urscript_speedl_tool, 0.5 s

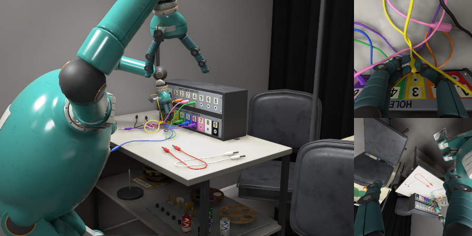R -3 98 959, 16 94 31, -96 7 27, 126, tips 0 -75 146, 12 74 147, -12 74 147. L -53 442 1855, 14 99 4, -46 3 89, 5, tips 0 11 145, 12 -12 147, -12 -10 146. Base. Camera 490, 0 23 97, 100 0 0

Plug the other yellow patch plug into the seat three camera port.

speedl(in_tool([0.000, 0.000, 0.000, 0.00, 0.00, 0.00]), a=5) # right
rq_move(0) # right
set_thumb([0.000, 0.000, 0.000]) # right
set_index([0.000, 0.000, 0.000]) # right
set_middle([0.000, 0.000, 0.000]) # right
speedl(in_tool([-0.013, 0.002, 0.002, 0.00, 0.00, 0.00]), a=5) # left
rq_move(255) # left
set_thumb([0.000, 0.005, 0.004]) # left
set_index([0.000, -0.003, 0.002]) # left
set_middle([0.000, -0.006, 0.002]) # left
set_base([0.000, 0.000, 0.000])
